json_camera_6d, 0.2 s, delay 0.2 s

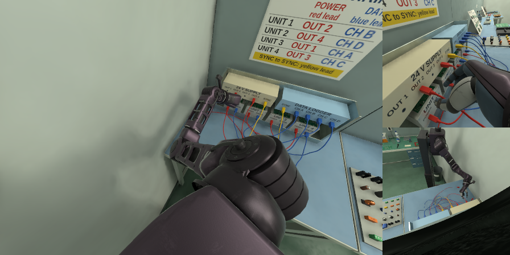R 224 -156 696, 27 -19 94, 93 30 -20, 15, tips 13 20 104, 13 59 105, 5 36 62, -9 34 55, -18 33 50. Base. Head -45 55. Camera 1526, 0 -57 -82
{"arm": {"position": [0.224, -0.156, 0.696], "rotation": [0.245, -0.934, -0.259, 0.932, 0.300, -0.204], "gripper": 0.015, "thumb": [0.013, 0.020, 0.104], "index": [0.013, 0.059, 0.105], "middle": [0.005, 0.036, 0.062], "ring": [-0.009, 0.034, 0.055], "little": [-0.018, 0.033, 0.050]}, "base": [0.000, 0.000, 0.000], "head": [-0.784, 0.961]}

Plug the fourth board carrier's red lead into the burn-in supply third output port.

{"arm": {"position": [0.220, -0.131, 0.697], "rotation": [0.068, -0.970, -0.233, 0.995, 0.084, -0.058], "gripper": 0.015, "thumb": [0.013, 0.020, 0.104], "index": [0.013, 0.059, 0.105], "middle": [0.005, 0.037, 0.062], "ring": [-0.009, 0.034, 0.055], "little": [-0.018, 0.033, 0.050]}, "base": [0.000, 0.000, 0.000], "head": [-0.782, 0.961]}
